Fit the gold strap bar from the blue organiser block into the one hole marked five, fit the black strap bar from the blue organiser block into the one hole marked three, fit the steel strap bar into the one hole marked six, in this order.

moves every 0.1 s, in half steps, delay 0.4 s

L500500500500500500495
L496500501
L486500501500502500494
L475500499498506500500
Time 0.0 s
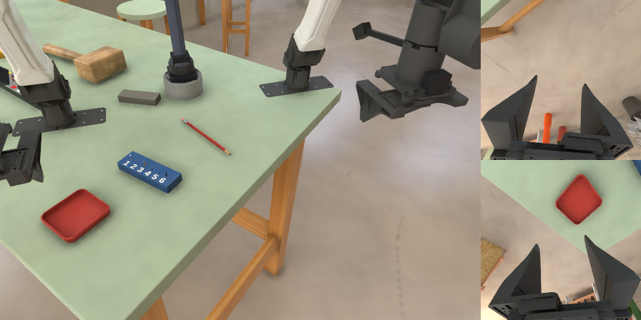C542 R420579326500600500596500529075 L562578370500600500595500530075

L464500495496508501495
L454502495494510501500
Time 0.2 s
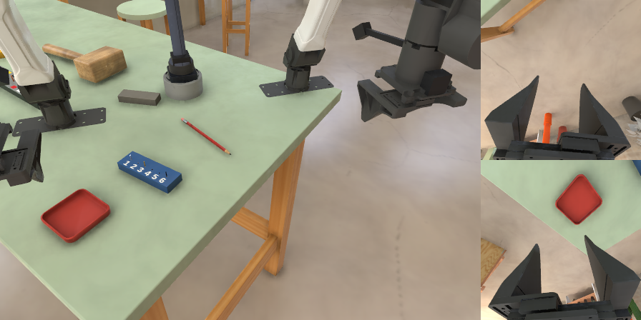C542 R420579326500600500596500529075 L562578370500600500595500530070

L442504498494512499494
L432504498494514499500
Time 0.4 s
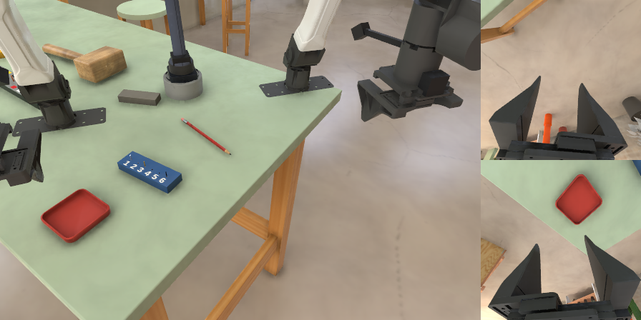C542 R420579326500600500596500529075 L560579370500600500596500529064

L423504496494516501495
L415504495492518502500
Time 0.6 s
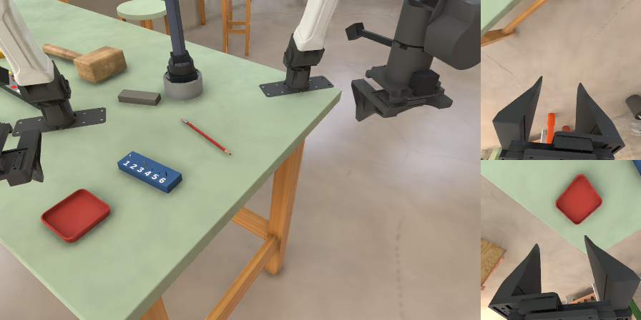C542 R420579326500600500596500529075 L557579370499600499597501526059

L407506495492518502495
L401506494492520500500
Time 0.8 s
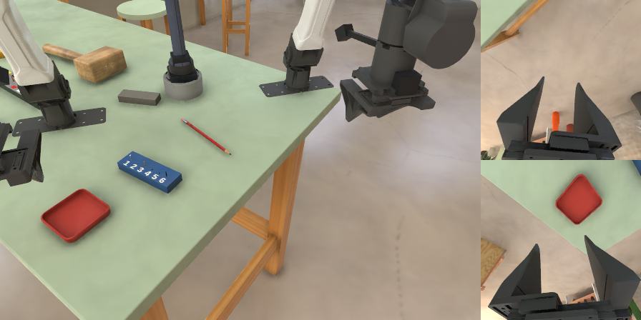C542 R420579326500600500596500529075 L551579370499600497598501521053

L394506493492520500494
L391508494492522502500
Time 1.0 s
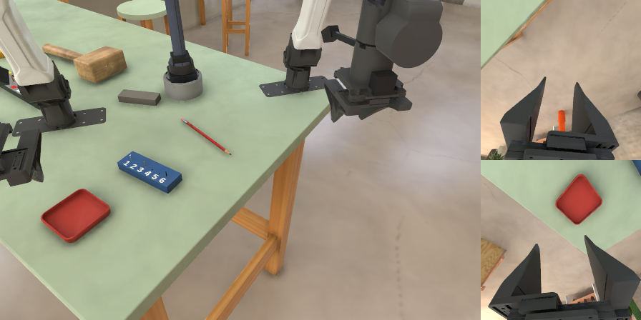C542 R420579326500600500596500529075 L544580369499600495599502516048

L389512495490522502495
L387516497492524500500
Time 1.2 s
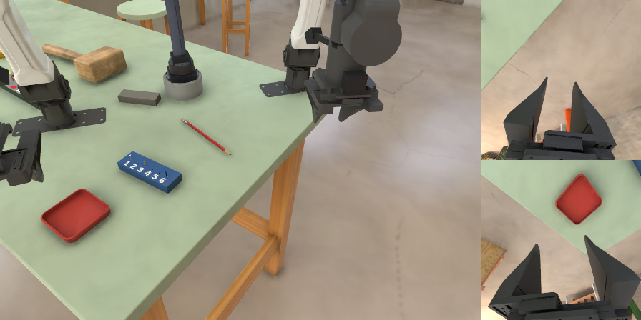C542 R420579326500600500596500529075 L535580369498600493600503510043

L385516499492524500495
L387516499492524500500
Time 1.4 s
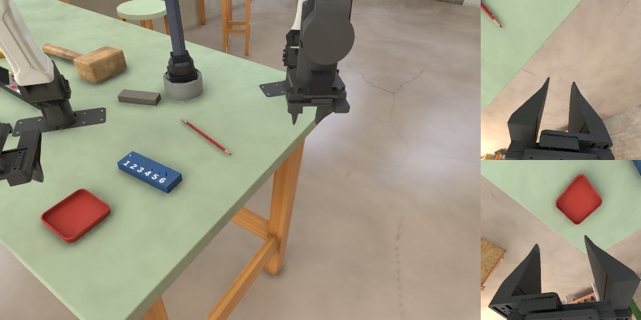C542 R420579326500600500596500529075 L525581368497599490600503502037

L392516494490522500494
L396516491490522500500
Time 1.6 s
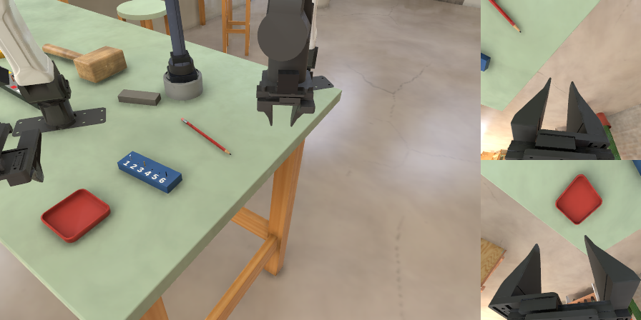C542 R420579326500600500596500529075 L515582368496599487600504495032

L396516493492522502495
L399514495492522502500
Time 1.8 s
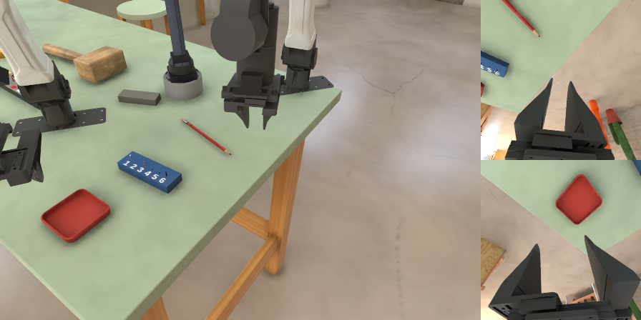C542 R420579326500600500596500529075 L504583368495599486599503486027

L402514492492522500497
L409512493492520500500
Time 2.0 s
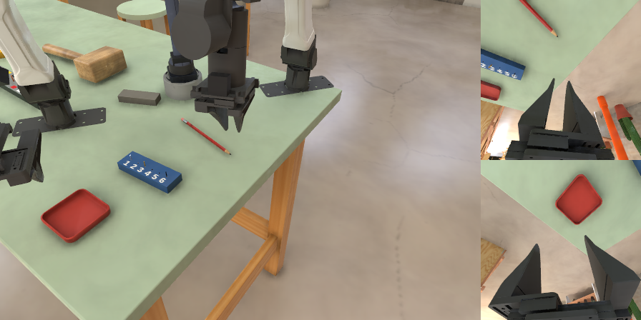C542 R420579326500600500596500529075 L494585367493598483598503479021

L413514494492518500500
L420512496494518501500
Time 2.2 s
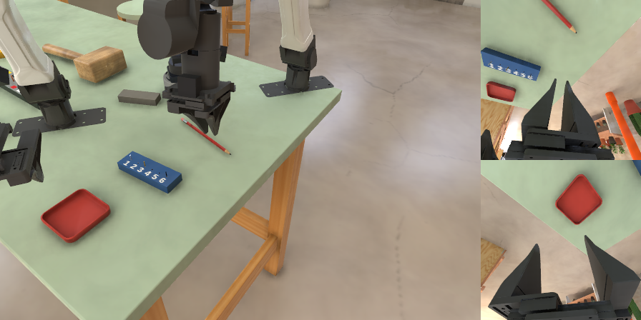C542 R420579326500600500596500529075 L486586367492598481596503473016

L426512499494516501500
L434510499494514499500
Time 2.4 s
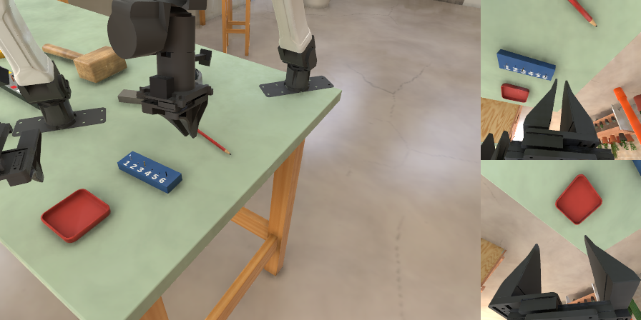C542 R420579326500600500596500529075 L475587366490597479593502464013

L447510499496512499500
L459508498498510498500
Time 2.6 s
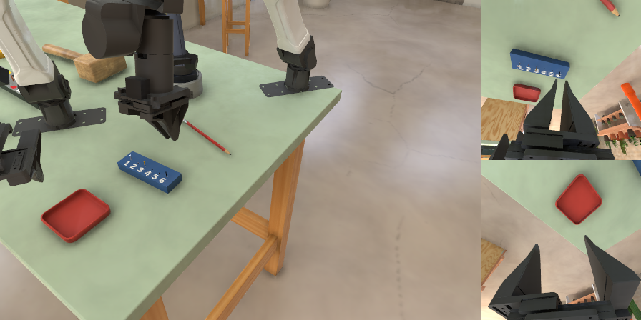C542 R420579326500600500596500529075 L467589366488597477591502459013

L469508498498508498500
L481506498
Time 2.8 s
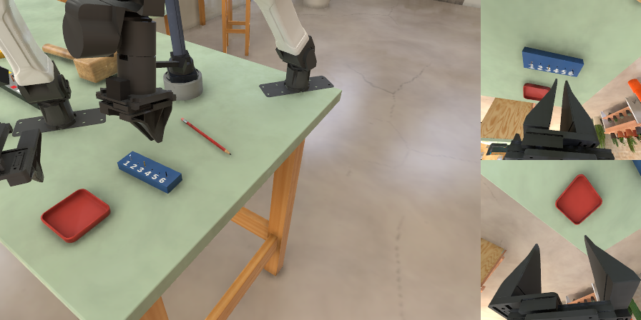C542 R420579326500600500596500529075 L460589366486596476589502454013

hold
L500504500500502498500
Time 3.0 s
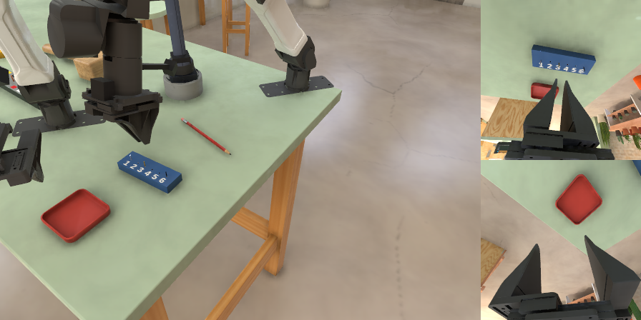C542 R420579326500600500596500529075 L456590365485596475588501452013

hold
hold
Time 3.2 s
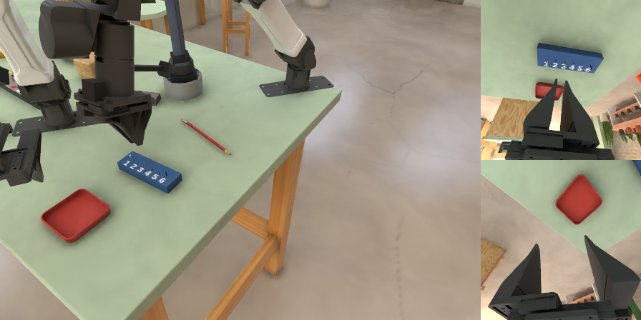C542 R420579326500600500596500529075 L452591365484596475586501450013

L504508499
L506516499502500500500
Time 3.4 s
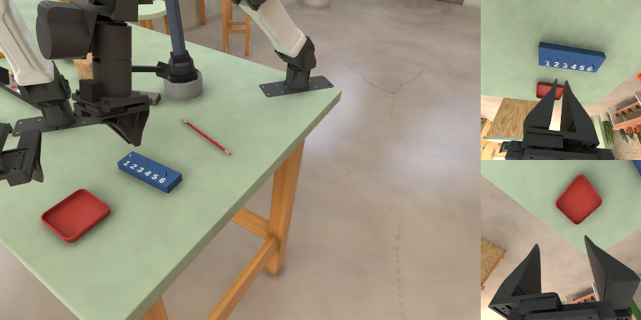C542 R420579326500600500596500529075 L451591365485596475586500449013

L509526496504500501500
L509534494507498505500
L511534492505498505500
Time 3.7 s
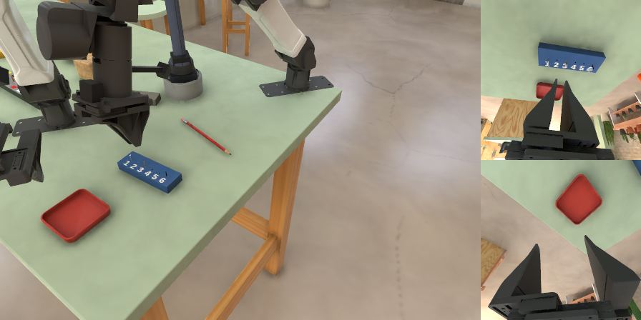C542 R420579326500600500596500529075 L452591365485596475586500449013

L507526492505498505500
L503516495
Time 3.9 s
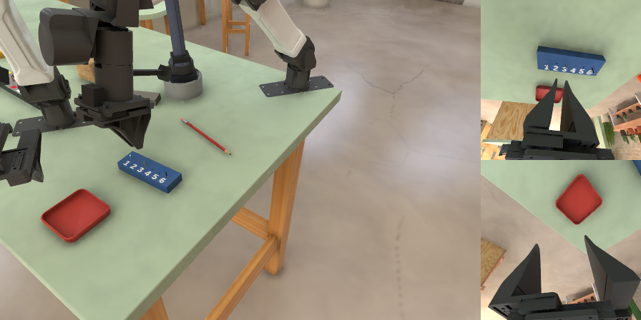C542 R420579326500600500596500529075 L452593365485596476586501449013

hold
hold
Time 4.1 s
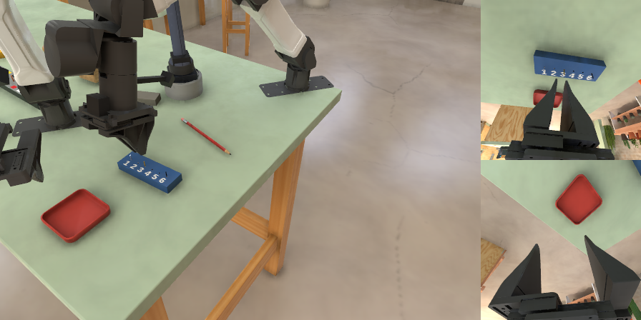C542 R420579326500600500596500529075 L453597364484596478587503450013

hold
L498506498500500502500
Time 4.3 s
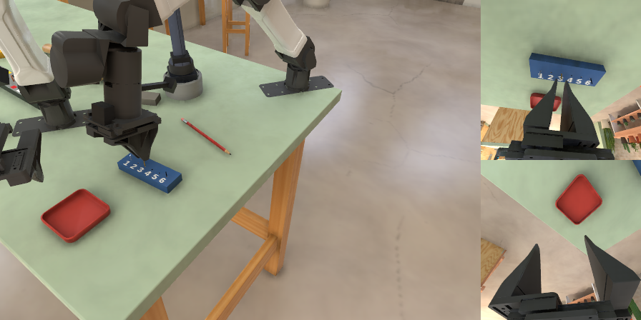C542 R420579326500600500596500529075 L454599364483596480587505451013

L495510497500498502500
L495512497
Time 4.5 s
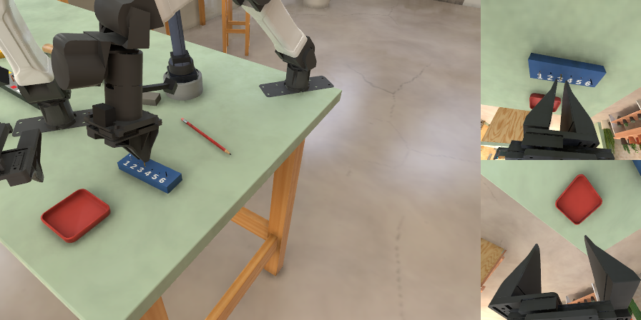C542 R420579326500600500596500529075 L454599364483596480587505451013

L498512498
L498510498
L498510498
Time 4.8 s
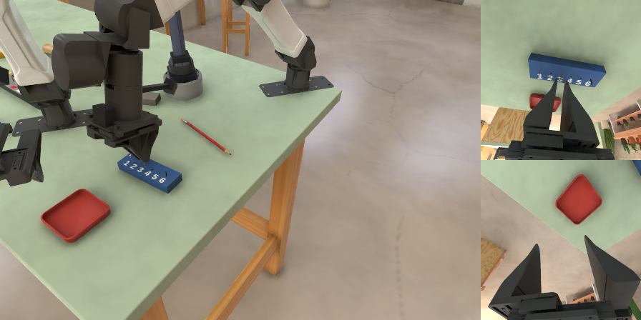C542 R420579326500600500596500529075 L454599364483596480587505451013

L498506498
hold
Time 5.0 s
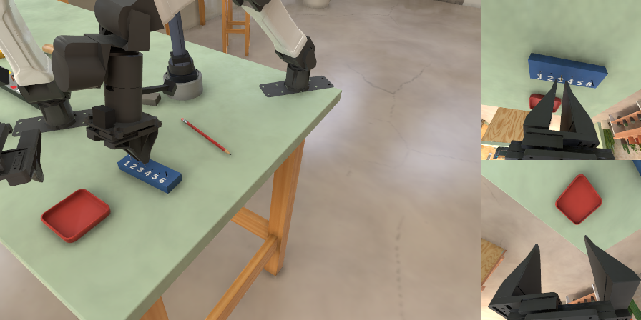C542 R420579326500600500596500529075 L454600363483596480587505451013

L498502498500498502487
hold
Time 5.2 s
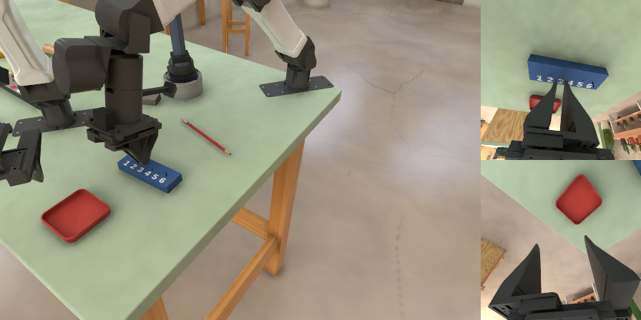C542 R420579326500600500596500529075 L454601364483596480587505451013

hold
hold
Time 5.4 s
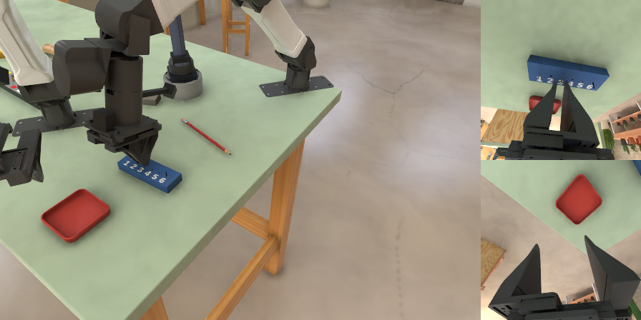C542 R420579326500600500596500529075 L454601363483596480587505451013

hold
hold
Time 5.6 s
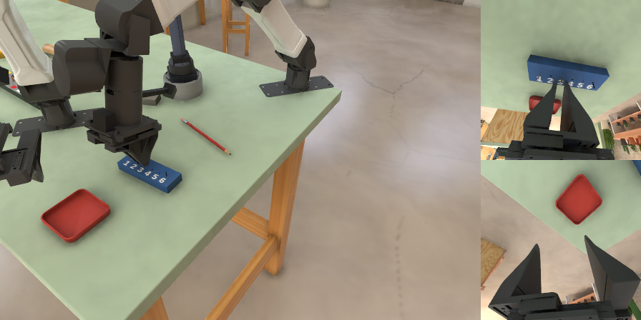C542 R420579326500600500596500529075 L454601363483596480587506451013

L498496498
L498490498
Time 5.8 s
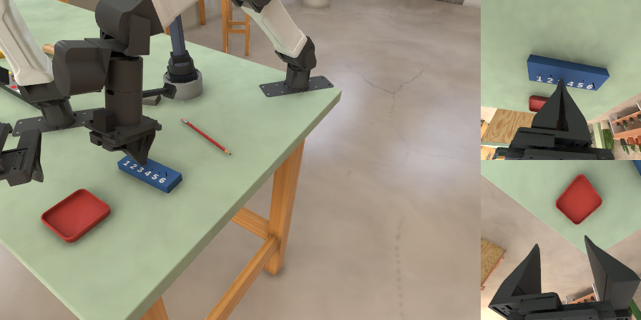C542 R420579326500600500596500529075 L454601363483596480587506452000

L498482500
L500480500
L502484498
L505488497
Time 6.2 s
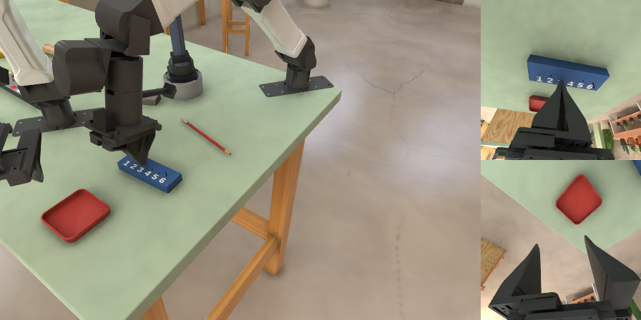C542 R420579326500600500596500529075 L454601363482596480587506452000

L511492494
L518494490
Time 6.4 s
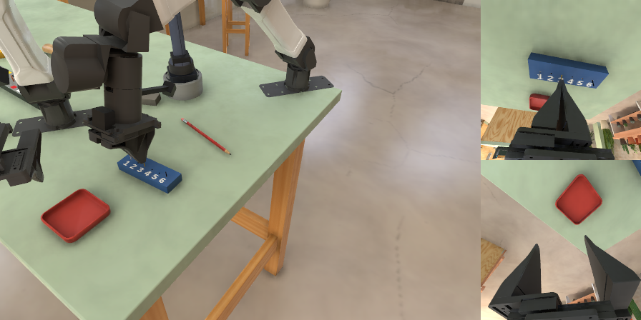C542 R420579326500600500596500529075 L454600363482596480587506452000

L526496486
L528498486502502500500
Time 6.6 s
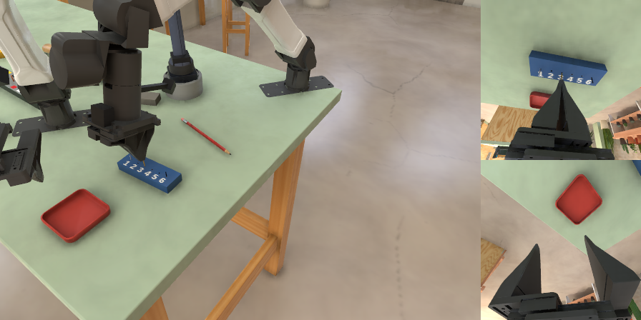C542 R420579326500600500596500529075 L454598363482596480587506452000

L526500486
L522500489500502502500
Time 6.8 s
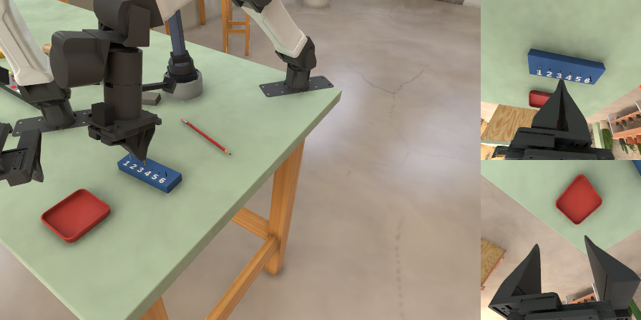C542 R420579326500600500596500529075 L455598362482596480588506452000

L515500493
L507500494
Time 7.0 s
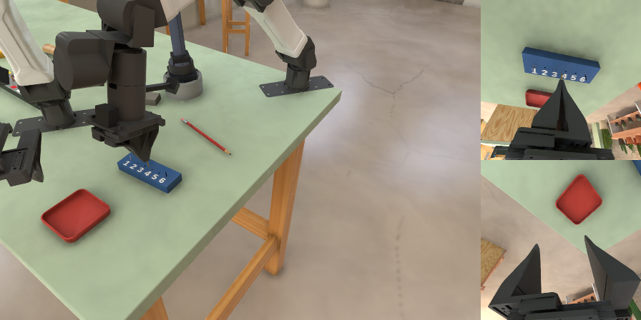C542 R420579326500600500596500529075 L456598361482596480588506452000

hold
L500496498
